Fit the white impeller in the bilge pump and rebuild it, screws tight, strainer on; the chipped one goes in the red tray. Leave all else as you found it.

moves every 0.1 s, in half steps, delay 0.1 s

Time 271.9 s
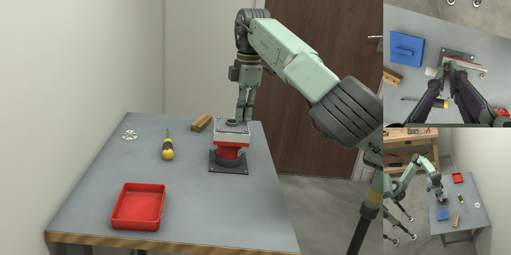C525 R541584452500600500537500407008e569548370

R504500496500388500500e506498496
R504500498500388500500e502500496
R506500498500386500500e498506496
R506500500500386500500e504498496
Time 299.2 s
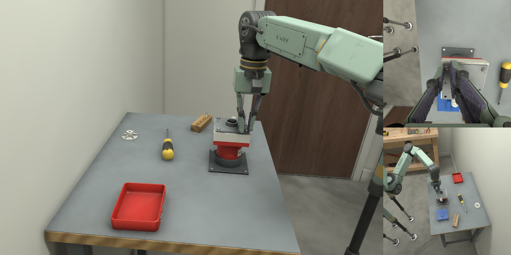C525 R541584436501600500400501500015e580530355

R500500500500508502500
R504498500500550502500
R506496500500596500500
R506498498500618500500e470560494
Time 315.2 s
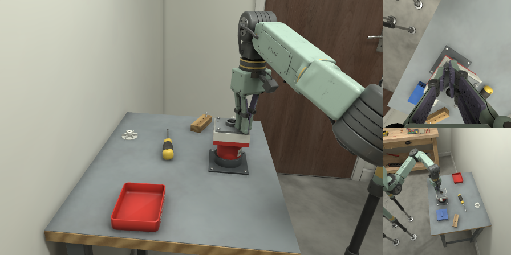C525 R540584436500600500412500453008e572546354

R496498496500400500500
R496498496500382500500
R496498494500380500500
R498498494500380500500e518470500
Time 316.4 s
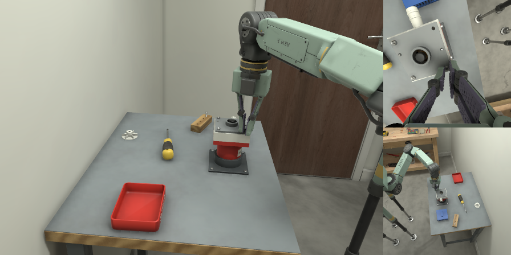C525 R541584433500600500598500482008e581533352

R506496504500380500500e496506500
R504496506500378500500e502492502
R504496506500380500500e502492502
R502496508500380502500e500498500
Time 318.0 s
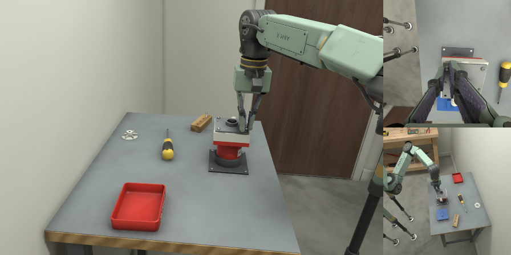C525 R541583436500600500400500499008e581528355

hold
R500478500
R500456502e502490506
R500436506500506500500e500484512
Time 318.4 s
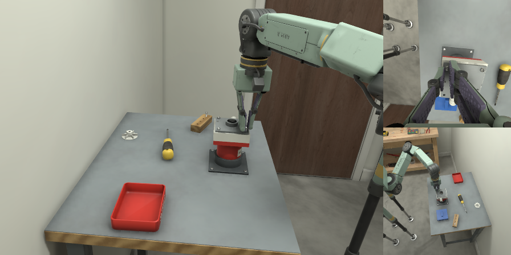C525 R541582436500600500400500500008e581528355

R496430514500520500500e490482520
R485452538500554500500e457502535
R477482564500590500500e427524553
R471502580500608500500e415538565
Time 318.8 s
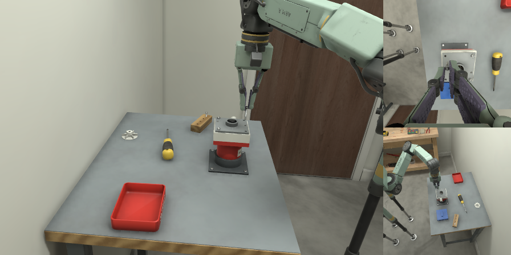C525 R539568442500600501404500527008e573527363

R473504582500612500500e421538571
R475504580500610500500e429538573
R473504578500612502500e435536579
R473510576500610502500e449528573
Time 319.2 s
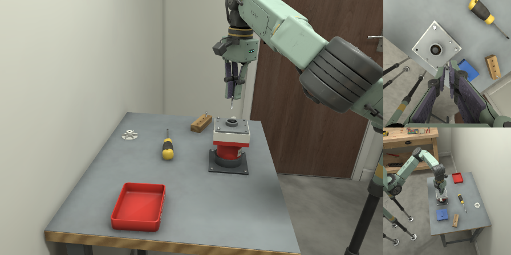C525 R534569457501600500446500584008e560534375

R473518578500612500500e463512569
R475526574502612500500e469514566
R475532572502612502500e475512560
R475538570502614502500e477512560
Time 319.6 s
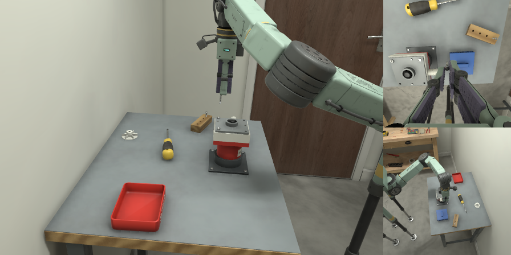C525 R528572473501600500524500597008e551538390

R475538570502610500500
R475542570500612500500e481520564
R475542570500614502500e487512564
R475538570502612502500e487518564
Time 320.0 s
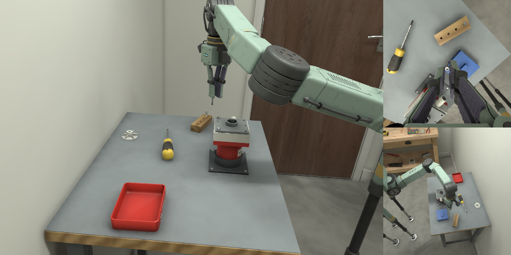C525 R523581488501600499588500548008e546542404

R475540570502610500500
R479548562502598500500
R483554550502582500500
R490550526502546502500
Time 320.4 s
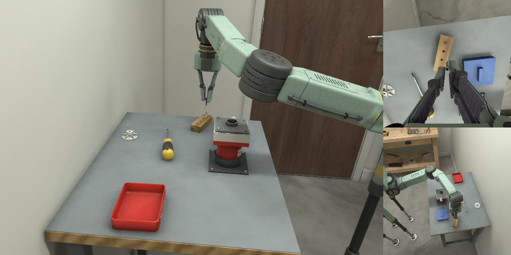C525 R517592504501600499594499465008e543549421

R494544508502518502500
R498524500
R500506500
hold
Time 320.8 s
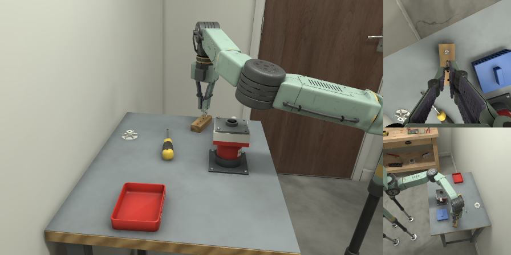C525 R516599506500600500588500452008e543552421

hold
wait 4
R500502498
R498504496
R498506498
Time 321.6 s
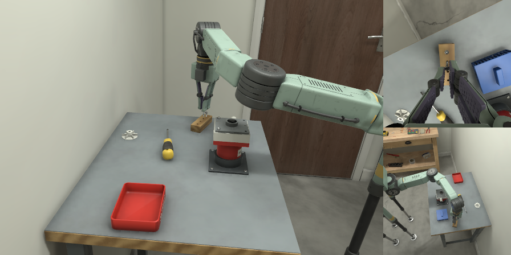C525 R516599506500600500588500452008e543552420

R500508500
R500510500
R500512500
R500512500
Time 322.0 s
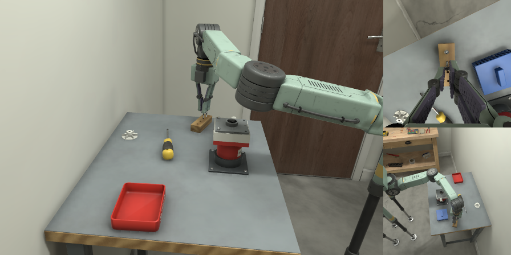C525 R516601505500600500588500452008e542553420

R500510500
R500510500
R500510500
R500510500
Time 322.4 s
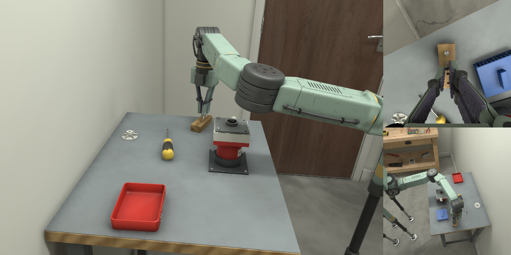C525 R516603506500600500588500452008e542555420

R500510500
R500510500
R500508500
hold
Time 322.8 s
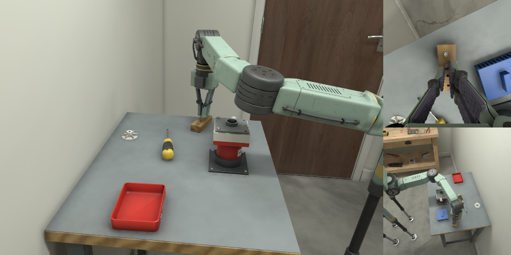C525 R516605506500600500588500452008e542555420

hold
hold
R500500500500500500507
hold
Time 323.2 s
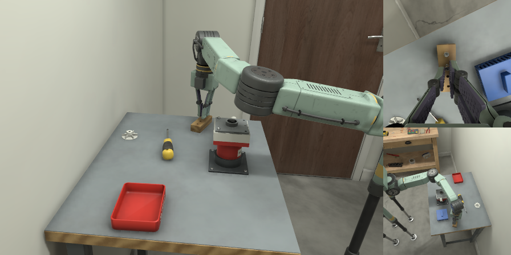C525 R516606506500600500588500452008e542556419

hold
hold
R500490500
R500474498
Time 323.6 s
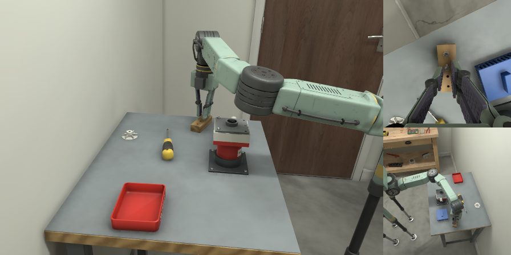C525 R516606506500600500588500452015e542556419

R502456484500514500500
R503442460500536500500
R505438436500558500500e511458442
R507434414498578500500e515456426
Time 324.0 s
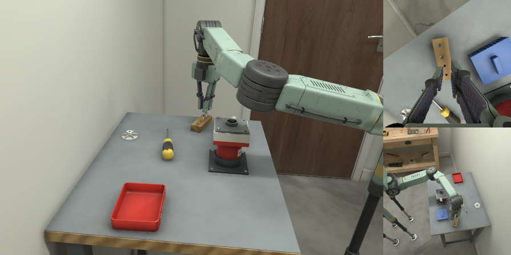C525 R517595500500600501578500437015e543552416

R509436404498588498500e517468420
R508436400498594498500e527460414
R508446398500592498500e531466414
R510458392498592498500e535478409
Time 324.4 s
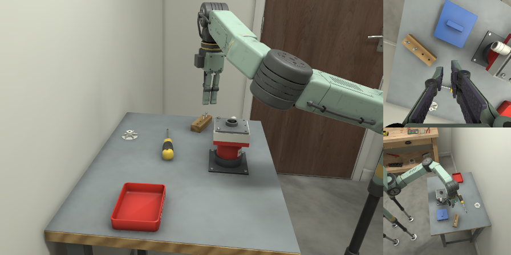C525 R519582480499600500524500403015e547543399

R510472384498594498500e539484407
R510486384498592498500e545490407
R510494384498590498500e551498407
R510496386500588498500e547516413
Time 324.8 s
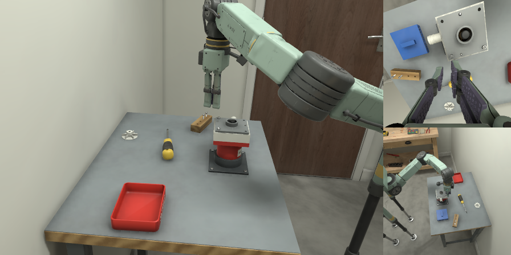C525 R521576455500600500456500410015e556539378

R509508406500572498500
R505530438498548500500e527528450
R502542468498526500500e518510474
R500536488e512496488
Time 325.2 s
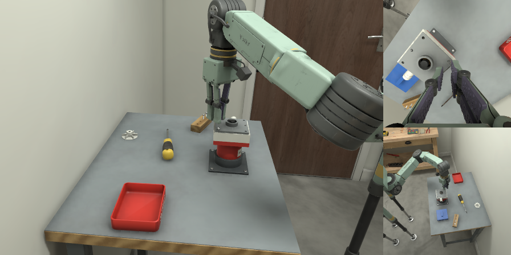C525 R522581437500600500420500439015e565544362

R500522498e506494496
R500510500500500500500e502496500
hold
hold
